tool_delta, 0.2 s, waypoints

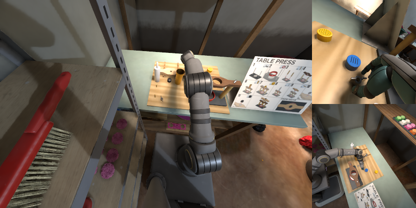R 304 563 544, 12 97 22, 88 1 -48, 21, tips 13 16 104, 13 62 105, 5 37 63. Base. Camera 1392, 0 86 51, 100 0 0

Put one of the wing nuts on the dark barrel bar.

R501501509500500500501t500500500i500500500m500500500 B500500500
